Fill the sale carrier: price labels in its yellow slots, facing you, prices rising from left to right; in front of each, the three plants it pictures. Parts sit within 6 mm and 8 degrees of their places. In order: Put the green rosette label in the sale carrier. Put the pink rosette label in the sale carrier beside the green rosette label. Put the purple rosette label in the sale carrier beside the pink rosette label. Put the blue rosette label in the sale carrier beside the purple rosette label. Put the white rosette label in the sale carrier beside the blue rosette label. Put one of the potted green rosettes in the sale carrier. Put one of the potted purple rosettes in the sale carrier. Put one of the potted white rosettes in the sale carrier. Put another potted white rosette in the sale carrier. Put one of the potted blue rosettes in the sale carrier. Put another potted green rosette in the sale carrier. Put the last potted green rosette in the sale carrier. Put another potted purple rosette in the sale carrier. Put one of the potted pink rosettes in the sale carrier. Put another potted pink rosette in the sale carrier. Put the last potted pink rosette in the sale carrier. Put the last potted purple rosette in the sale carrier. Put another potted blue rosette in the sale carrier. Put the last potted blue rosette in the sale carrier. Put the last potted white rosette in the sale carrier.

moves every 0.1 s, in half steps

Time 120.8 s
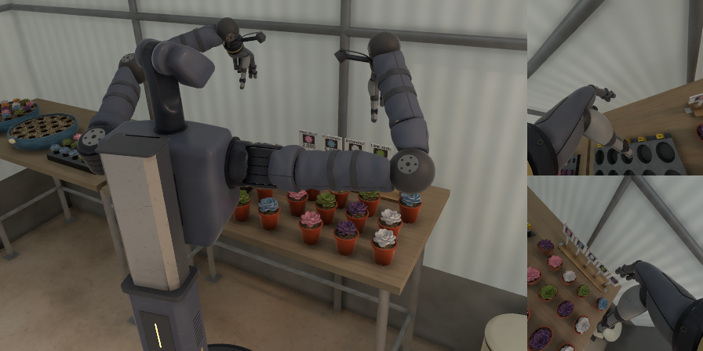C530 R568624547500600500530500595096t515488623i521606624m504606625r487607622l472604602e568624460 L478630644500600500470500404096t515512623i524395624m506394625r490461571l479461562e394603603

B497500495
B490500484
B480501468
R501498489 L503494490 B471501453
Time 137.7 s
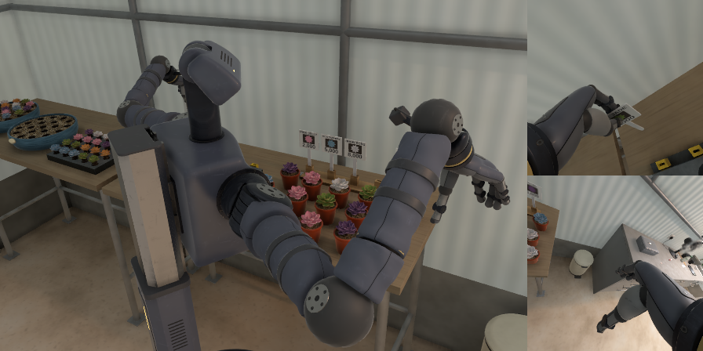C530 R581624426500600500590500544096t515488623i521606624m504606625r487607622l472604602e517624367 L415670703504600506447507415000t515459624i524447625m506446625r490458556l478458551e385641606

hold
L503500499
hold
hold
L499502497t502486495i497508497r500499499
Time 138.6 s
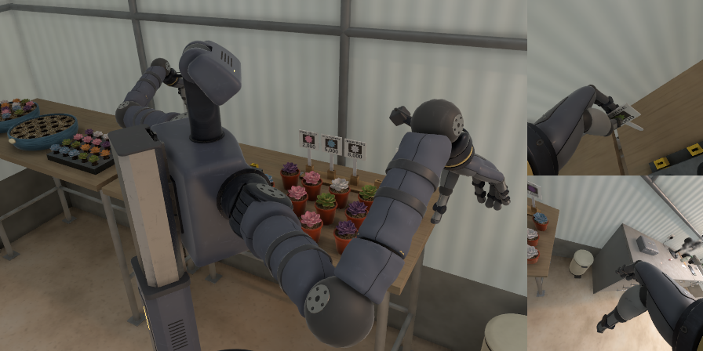C530 R581624426500600500590500544096t515488623i521606624m504606625r487607622l472604602e517624367 L415672703503600506448507415000t515459624i523446625m506446625r490457556l478458551e383641605

L500508500
L500510500
L501510498
L501506498
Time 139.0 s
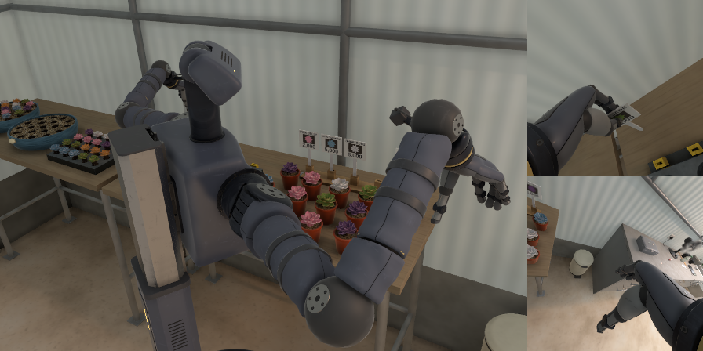C530 R581624426500600500590500544096t515488623i521606624m504606625r487607622l472604602e517624367 L415674702503600506447507415000t515459624i523446625m506446625r490457556l478458551e383642604

hold
hold
L501506503498500499500
L502516505496500500500
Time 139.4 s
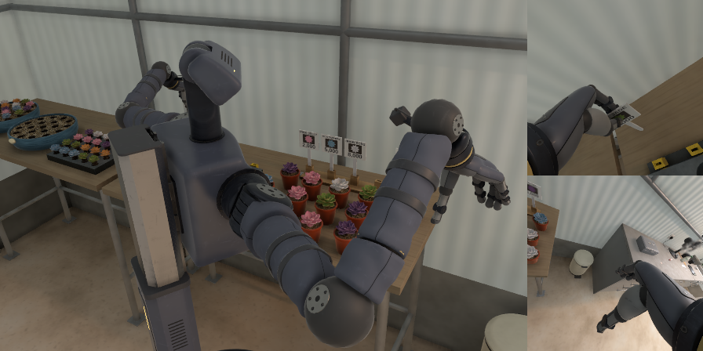C530 R581624426500600500590500544096t515488623i521606624m504606625r487607622l472604602e517624367 L415675703504600505448506415000t515459624i523446625m506446625r490457556l478458551e383642604

L504526506493500501500
L503530508493500501500
L501524507496500500500
L500514504497500501500t501489496i499506498m500505498
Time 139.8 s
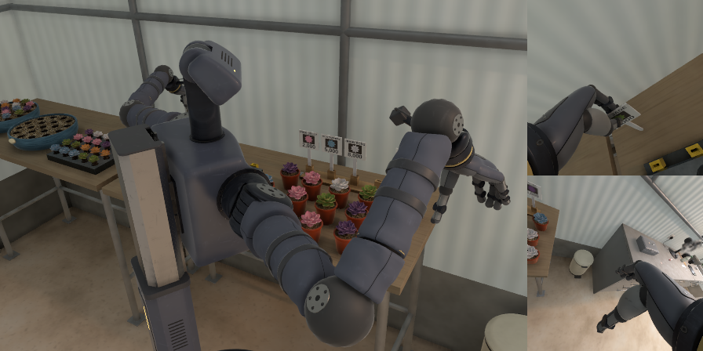C530 R581624426500600500590500544096t515488623i521606624m504606625r487607622l472604602e517624367 L416681704503600500447502415000t515459624i523446625m506446625r490457556l478458551e386641607

L500506500t500496499i500502499m500502499
L500500500t500501500i500499500m500499500
Lt500502500i500498500m500498500
Lt500503500i500497500m500497500
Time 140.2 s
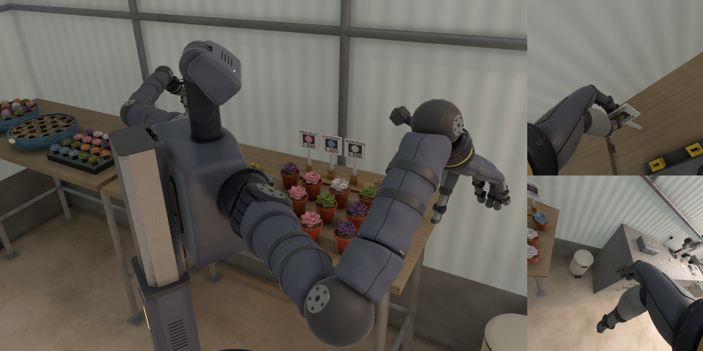C530 R581624426500600500590500544096t515488623i521606624m504606625r487607622l472604602e517624367 L416681704503600500447502415002t515462624i523444625m506444625r490457556l478458551e386641607

Lt500504500i500496500m500496500
Lt500506500i500494500m500494500r500501504l500502504
Lr500501503l500501503
Lt500504500i501497500r500502507l501502506
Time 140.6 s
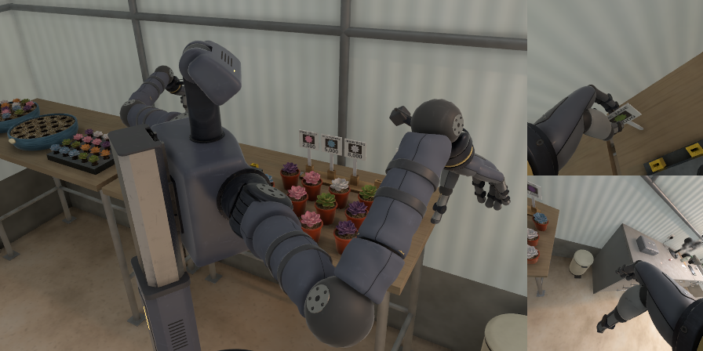C530 R581624426500600500590500544096t515488623i521606624m504606625r487607622l472604602e517624367 L416681704503600500447502415014t515467624i523439625m506438625r490458559l478459554e386641607

Lr500501504l500500503
Ll500500503
Lr500500502l500500502
L500504500
L500510500t500496500i500504500m500503500r500500503l501501502
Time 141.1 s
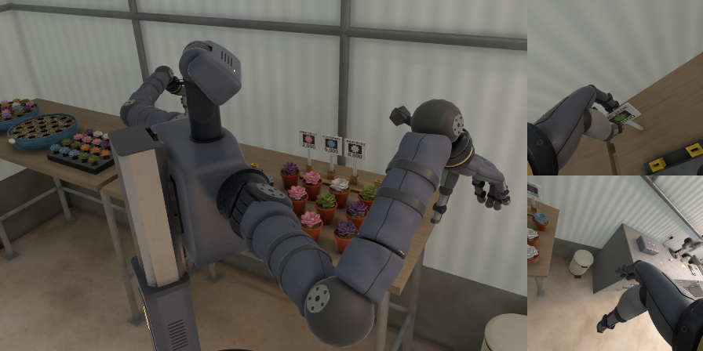C530 R581624426500600500590500544096t515488623i521606624m504606625r487607622l472604602e517624367 L416682704503600500447502415016t515469624i524438625m506438625r490459564l478460558e386641607

L500512500t500495500i500505500m500504500l501501502
L500512500i500505500m500504500
Lt500495500i500505500m500504500
Lt500496500i500505500m500504500
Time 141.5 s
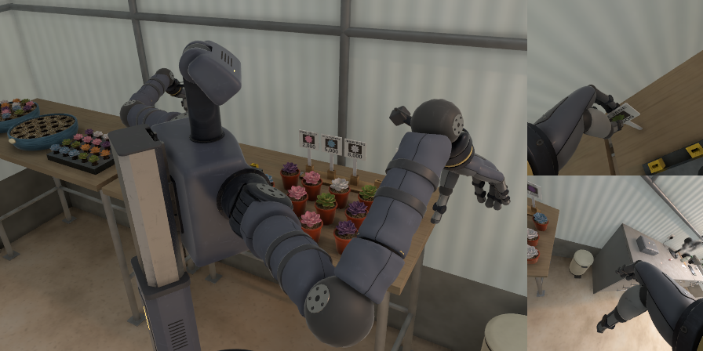C530 R581624426500600500590500544096t515488623i521606624m504606625r487607622l472604602e517624367 L416684704503600500447502415006t515464624i524444626m506442625r490459566l479461560e386642607

Lt500496500i500506500m500504500
Lt500495500m500505500
Lt501500500i500501499m500502500
Lt501493498i499503499m500502499l500500499
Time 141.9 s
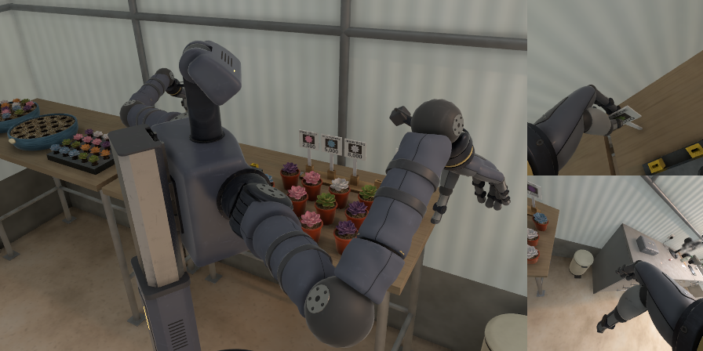C530 R581624426500600500590500544096t515488623i521606624m504606625r487607622l472604602e517624367 L416684704503600500447502415000t515462625i524447626m507446626r490459566l479461560e386642607

L500500500t502487495i498506497m499504497r500500497l500500497
L500486500t502482493i498508497m499506496l501500497
L500468500t502484494r500500497
L498440495t502484494i498509497m500507497r500500497l501499497
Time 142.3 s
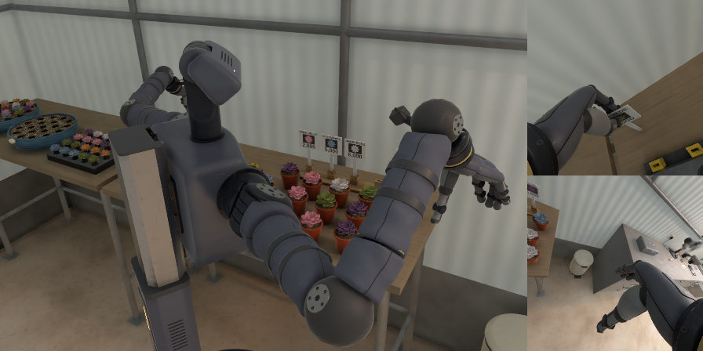C530 R581624426500600500590500544096t515488623i521606624m504606625r487607622l472604602e517624367 L416681704503600500447502415000t515460624i524448626m506446625r490459563l479461557e387641607

L494422486
L477432460503500499500r500500497e473510473
L461456434505500498500r500500497l500500498
L452482421505500498500
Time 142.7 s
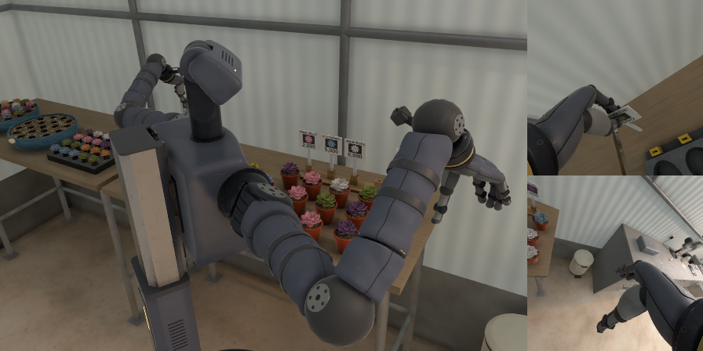C530 R581624426500600500590500544096t515488623i521606624m504606625r487607622l472604602e517624367 L411667696503600503448504415000t515460624i524448626m507446625r491459560l479460554e380643601

L454502422504502500500r500499497l500500498
L472518448
L491526478
L500520496r499499499l500499499
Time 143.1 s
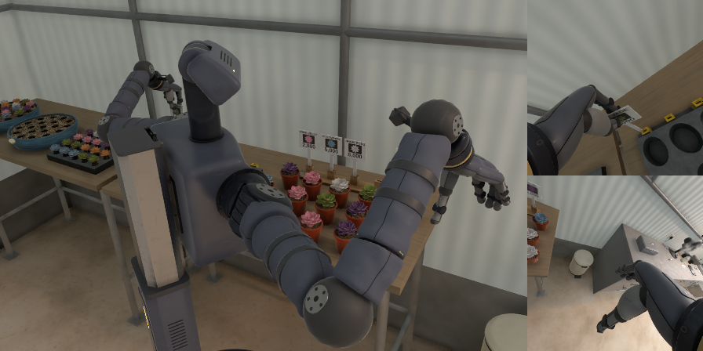C530 R581624426500600500590500544096t515488623i521606624m504606625r487607622l472604602e517624367 L404669684503600505447506415000t515460624i524448626m507446625r491459557l479460552e372647590

hold
hold
hold
L505502498500490500500r500499499l500499499
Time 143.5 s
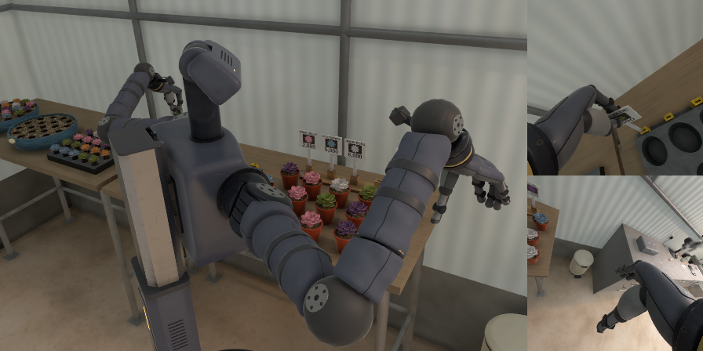C530 R581624426500600500590500544096t515488623i521606624m504606625r487607622l472604602e517624367 L404670684503600505447506415000t515460624i524448626m507446625r490458556l479459551e372647589

L509504500500480500500
L507506499500484500500
L503506499500490500500
L500508500
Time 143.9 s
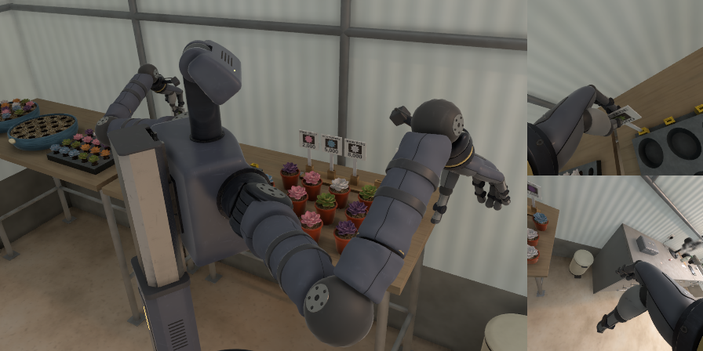C530 R581624426500600500590500544096t515488623i521606624m504606625r487607622l472604602e517624367 L406671684503600505457506410000t515460624i524448626m507446625r490457556l478458551e371647588

L500510500
L500512500
L500510500
L500506500
